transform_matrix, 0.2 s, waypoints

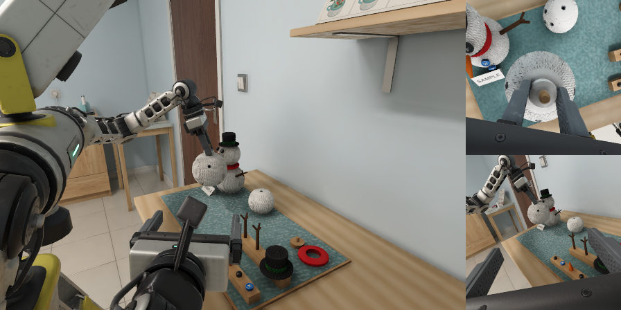R 285 -178 270, 41 91 -7, 91 -41 -5, 110. L 449 302 231, 29 -12 -95, -40 -92 -1, 34. Base. Camera 205 -544 498, 35 89 -31, 93 -37 -2
right matrix: 0.074 0.910 0.408 0.285 0.044 -0.412 0.910 -0.178 0.996 -0.049 -0.070 0.270; gripper: 0.110
left matrix: 0.869 -0.397 0.294 0.449 -0.379 -0.918 -0.119 0.302 0.317 -0.008 -0.948 0.231; gripper: 0.034
base: 0.000 0.000 0.000

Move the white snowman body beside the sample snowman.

right matrix: 0.074 0.910 0.408 0.285 0.043 -0.412 0.910 -0.179 0.996 -0.049 -0.070 0.270
left matrix: 0.945 -0.086 0.316 0.466 -0.084 -0.996 -0.020 0.287 0.317 -0.008 -0.948 0.207; gripper: 0.000
